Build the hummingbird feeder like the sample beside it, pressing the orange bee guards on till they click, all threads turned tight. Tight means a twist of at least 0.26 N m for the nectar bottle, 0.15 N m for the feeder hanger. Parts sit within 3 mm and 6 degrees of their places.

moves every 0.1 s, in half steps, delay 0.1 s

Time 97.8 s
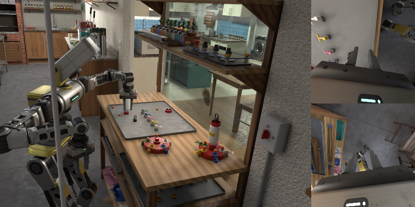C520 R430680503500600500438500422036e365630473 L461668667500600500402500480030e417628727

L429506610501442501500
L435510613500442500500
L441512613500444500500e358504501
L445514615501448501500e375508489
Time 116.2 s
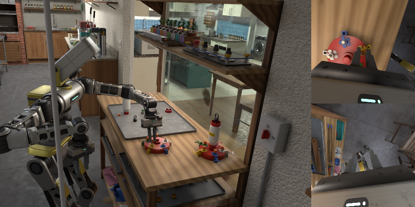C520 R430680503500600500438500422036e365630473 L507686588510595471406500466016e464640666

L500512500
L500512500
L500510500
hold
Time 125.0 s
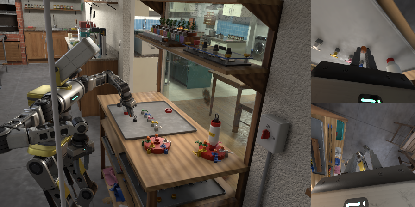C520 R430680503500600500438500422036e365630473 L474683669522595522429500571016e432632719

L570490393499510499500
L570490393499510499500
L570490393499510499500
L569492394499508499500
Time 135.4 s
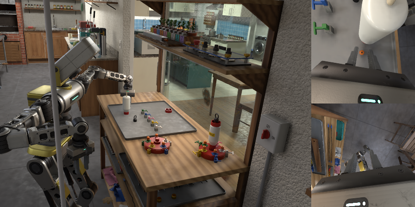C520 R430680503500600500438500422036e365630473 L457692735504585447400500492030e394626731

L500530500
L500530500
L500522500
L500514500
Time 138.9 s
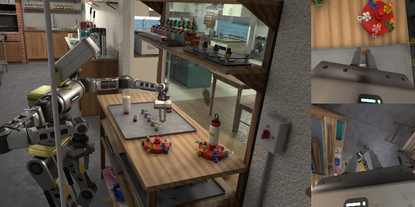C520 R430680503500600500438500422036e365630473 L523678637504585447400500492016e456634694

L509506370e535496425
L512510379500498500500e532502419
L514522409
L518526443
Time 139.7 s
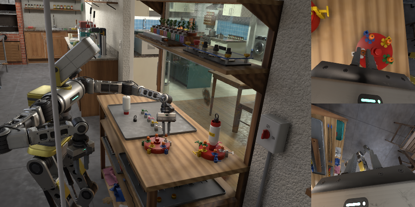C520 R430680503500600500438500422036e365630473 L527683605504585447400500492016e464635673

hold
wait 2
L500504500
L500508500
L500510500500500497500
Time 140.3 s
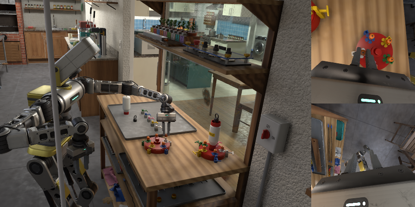C520 R430680503500600500438500422036e365630473 L527684605504585447400500492016e463635673

L499512501
L499512501
L500512500
L501512499
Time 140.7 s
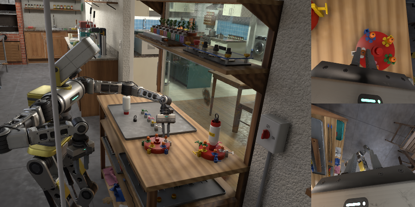C520 R430680503500600500438500422036e365630473 L527686605505585447400501491016e463636674

L500510500
L500508500
hold
hold
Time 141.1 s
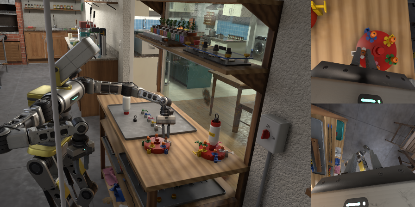C520 R430680503500600500438500422036e365630473 L527688605505584447400501492016e463637673

L500512500
L500522500
L500530500501500501500
L500540500
hold
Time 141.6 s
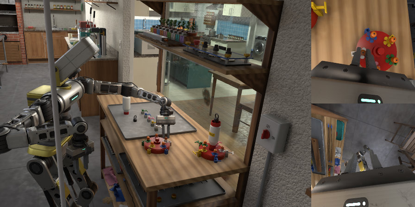C520 R430680503500600500438500422036e365630473 L527688605506584445400501492016e463638673

L500536500
L500520500
L500506500
L500502500
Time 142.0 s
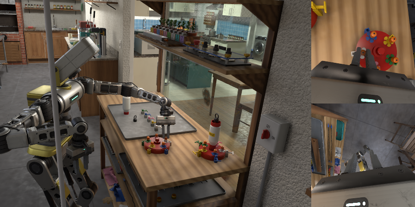C520 R430680503500600500438500422036e365630473 L527688605505584446400501492015e463638673

hold
L500500500
hold
L500500500500500500511
hold
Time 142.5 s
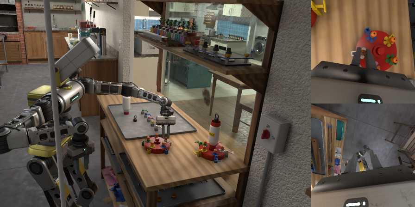C520 R430680503500600500438500422036e365630473 L527688605505584447400501492024e463638673

hold
hold
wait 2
L498470507503504500500
L493440519506510497500
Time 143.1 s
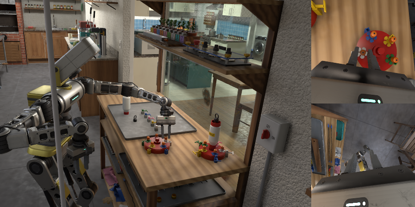C520 R430680503500600500438500422036e365630473 L527687606504585447400501493026e463636673

L482434557509522492500
L470450595513534491500
L464468619516544491500
L461484624518552490500
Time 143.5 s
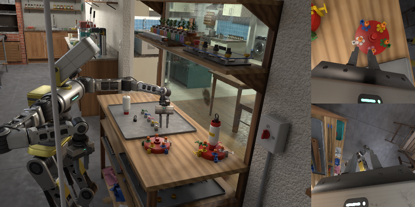C520 R430680503500600500438500422036e365630473 L523676620500588453401506511026e461631681

L458496627518558490500
L460502628519562491500
L460508628519564494500
L460514628516564497500e468490545
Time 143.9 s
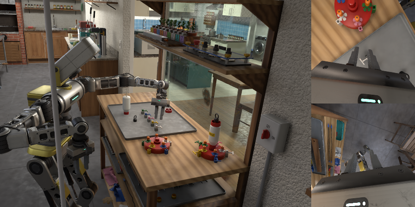C520 R430680503500600500438500422036e365630473 L513675650489595470418509557026e454628697

L460518628513562499500
L460520625511560501500
L460526623510554502500
L463532617508546503500
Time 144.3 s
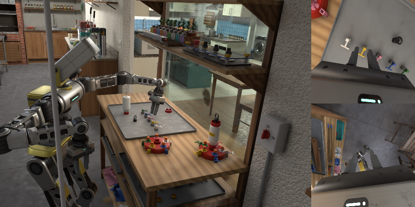C520 R430680503500600500438500422036e365630473 L505680677480597485450503587026e447628706

L473536589506532503500
L483536556503520503500
L492524526
hold
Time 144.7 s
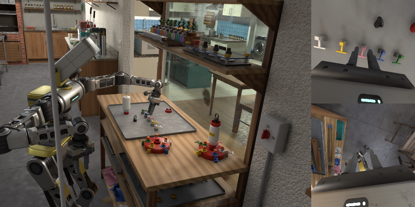C520 R430680503500600500438500422036e365630473 L501686691476597491465500594026e443630710

hold
hold
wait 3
L504524499500502500500
L506546497
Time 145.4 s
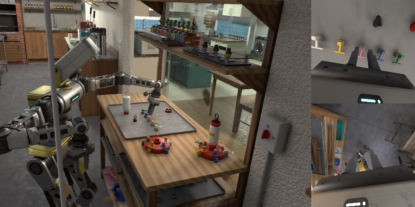C520 R430680503500600500438500422036e365630473 L501687691476597491465500594026e443631710

L503540500
L500520500
L500506500
hold
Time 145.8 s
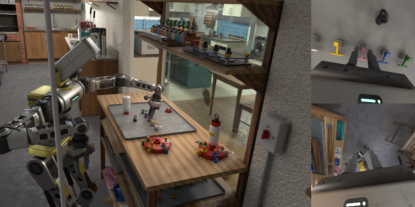C520 R430680503500600500438500422036e365630473 L501694691476597491466500594026e444633709

hold
L500500500500500500473
hold
hold
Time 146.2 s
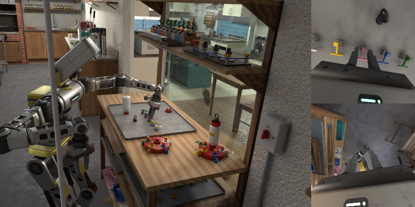C520 R430680503500600500438500422036e365630473 L501694691476597491466500594015e444633709

hold
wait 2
L500480500
L500460500
L499448499
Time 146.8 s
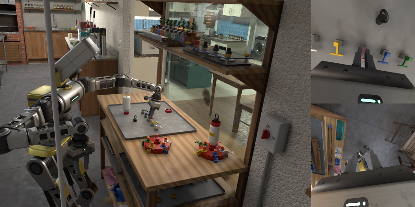C520 R430680503500600500438500422036e365630473 L502691691476597491466500594011e444632709

L502450490501496499500
L508456449504478499500
L516464405506458497500e521484478
L522476381506442495500e523486474
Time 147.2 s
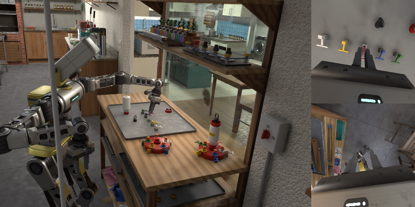C520 R430680503500600500438500422036e365630473 L502682687477597491460499591011e444629709

L523488379505434493500e527492470
L520498385503428494500e523494471
L520500388502428496500e523494469
L520502388500428497500e527500462
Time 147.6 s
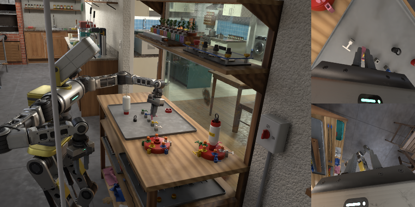C520 R430680503500600500438500422036e365630473 L507679659488598486419499558011e451627701

L520506385499428499500
L520514382496430498500
L521520386496438498500
L516530413497456500500
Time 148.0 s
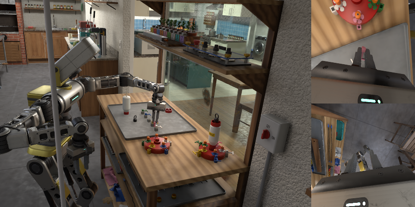C520 R430680503500600500438500422036e365630473 L511681634498598480401500511011e458628689

L510536448497474500500
L504526478
L500510494499496499500
L500500500
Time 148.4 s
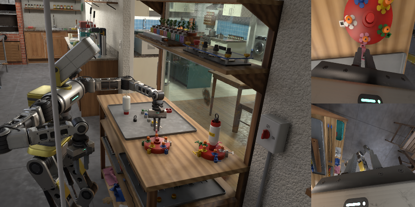C520 R430680503500600500438500422036e365630473 L513686623501598479400500494011e460630685

hold
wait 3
L500502500
L501506501
L501512501499502501500
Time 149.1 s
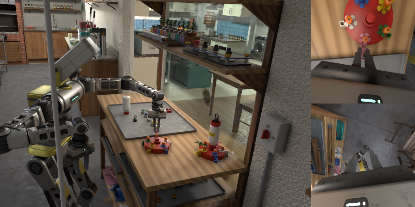C520 R430680503500600500438500422036e365630473 L513687624502598479400501494011e460630685

L500512500
L500512500
L500512500
L500512500
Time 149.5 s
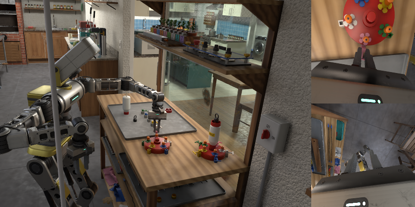C520 R430680503500600500438500422036e365630473 L513689624501598478400500495011e460632685

L500512500
L500512500
L500512500
L500512500
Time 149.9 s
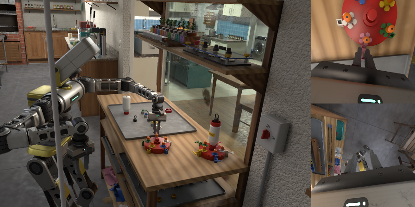C520 R430680503500600500438500422036e365630473 L513692624501598478400500495011e460633685

L499512499
L499510499
hold
hold
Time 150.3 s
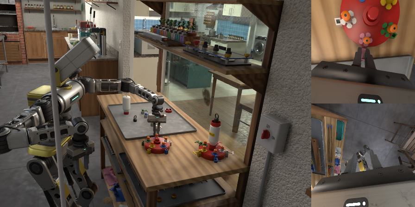C520 R430680503500600500438500422036e365630473 L513694624501598478400500495011e460634685

hold
L500500500500500500512
hold
hold
hold
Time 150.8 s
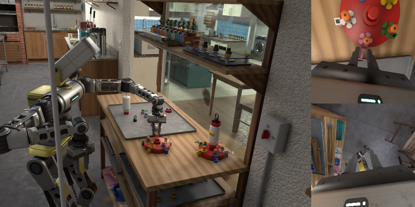C520 R430680503500600500438500422036e365630473 L513694624501598478400500495023e460634685

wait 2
L500470508501492504500
L498442521502478509500
L495442545505456514500
L492464566506438522503
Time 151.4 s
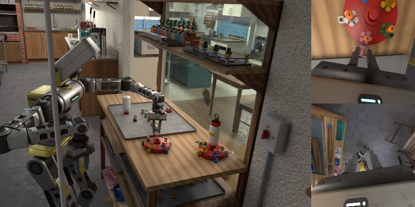C520 R430680503500600500438500422036e365630473 L513688625500598479401497488023e459631686

L492478572506430524500
L492486569509428525500e489484524
L493490563512428525500e488486519
L493494561512428522500e489486518
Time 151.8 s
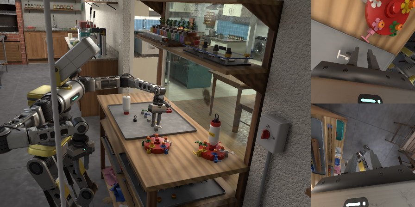C520 R430680503500600500438500422036e365629473 L511682641492598483424483437026e456626693

L493498561514430522500e488492516
L493494561514430522500
L491498562516428521500
L493502563517428519500
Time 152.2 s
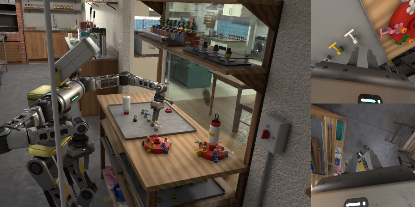C520 R430680503500600500438500422036e365630473 L509681655484598486470482406026e454625697

L492506569520430519500
L492512572522432518500
L493522561518446514500
L493530546511462509500
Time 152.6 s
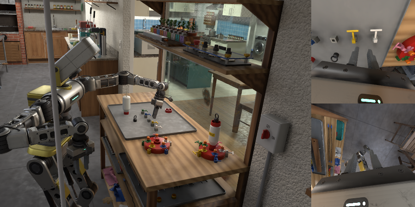C520 R430680503500600500438500422036e365630473 L508683669477597490522495403026e452626699

L497522524507480505500
hold
hold
L500500500
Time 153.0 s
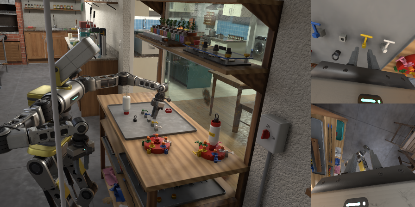C520 R430680503500600500438500422036e365630473 L507686674476597491534500406026e452627700

hold
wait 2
L501524499
L504546499
L504542499
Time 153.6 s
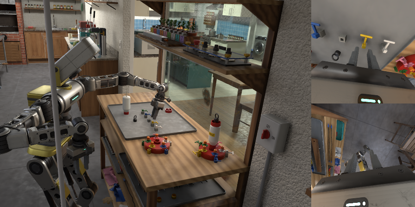C520 R430680503500600500438500422036e365630473 L507690674475597491534500406026e452629699

L503520500
L500506500
hold
hold
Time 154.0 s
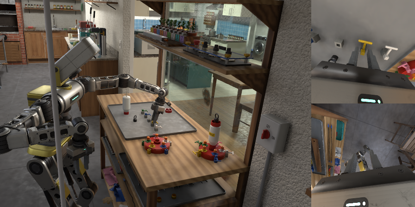C520 R430680503500600500438500422036e365630473 L508694673476597491534500406026e453630698

L500500500500500500474
hold
hold
hold
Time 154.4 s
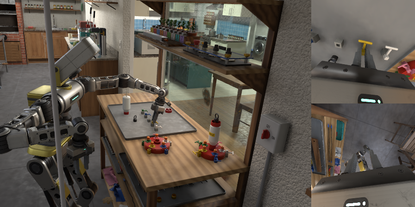C520 R430680503500600500438500422036e365630473 L508694673476597491534500406011e453630698

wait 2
L500480500
L500458500
L499448499500502500500
L492450491499508499500
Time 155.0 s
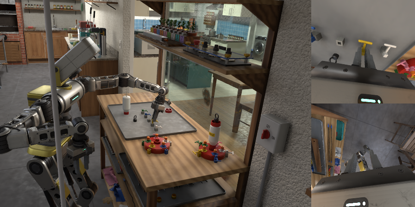C520 R430680503500600500438500422036e365630473 L508690673476597491534500406011e452628699

L471458456495528494500
L449468420493550490500
L444478405494564487500e492484510
L451488407494570487500e502484496
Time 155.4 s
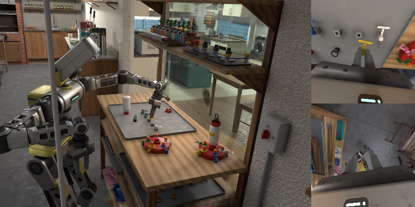C520 R430680503500600500438500422036e365629473 L500680662479598494508496400011e450624702

L462494413495572488500
L469498415496572490500
L477496415496572490500
L483500418499572490500
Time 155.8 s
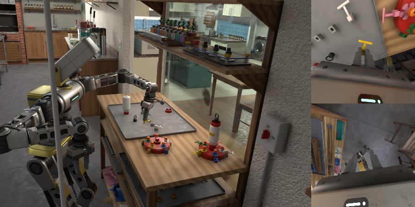C520 R430680503500600500438500422036e365630473 L492679643487599500456495410011e453622697

L488500422499572490500
L493500420500574492500
L498502421503574494500
L504502418506572495500
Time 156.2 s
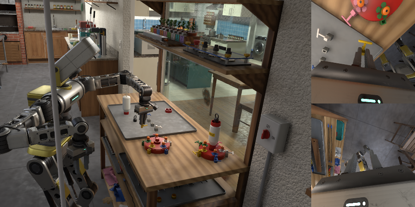C520 R430680503500600500438500422036e365630473 L490679626495600506415499447011e460621685

L508502417506572495500e525490421
L514504414507572496500
L521506413509572498500
L529508409510572499500
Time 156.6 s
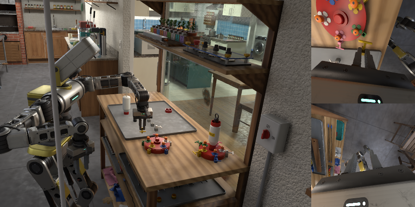C520 R430680503500600500438500422036e365630473 L492679610502599511400503491011e463620671

L536512403510570499500
L542518400511566498500
L537526421510550499500
L527530449506532500500
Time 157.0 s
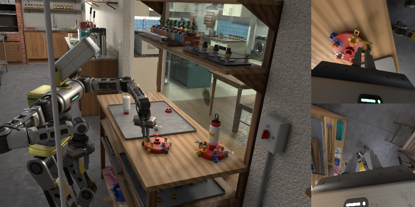C520 R430680503500600500438500422036e365630473 L500682588511598517411502546011e463623641

L514522477
L505508493500504500500
hold
hold
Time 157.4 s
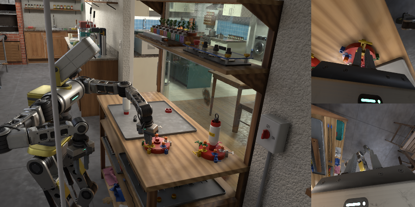C520 R430680503500600500438500422036e365630473 L502686583512598518416500554011e463625637

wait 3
L500502500
L501508501
L503512500501500499500
L501512499
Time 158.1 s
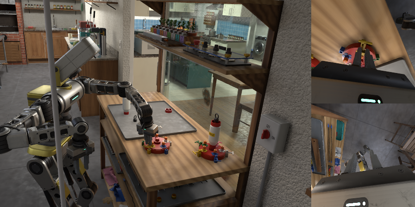C520 R430680503500600500438500422036e365630473 L502688583512598518416500554011e463626637

L499510499
L500512500
L501512501
L500512500
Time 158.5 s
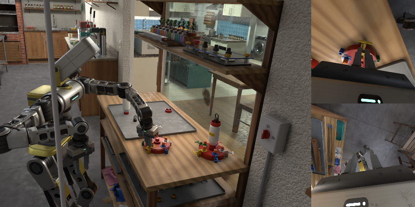C520 R430680503500600500438500422036e365630473 L502690583512597519416500554011e462627636

L500512500
L500512500
L500512500
L500512500
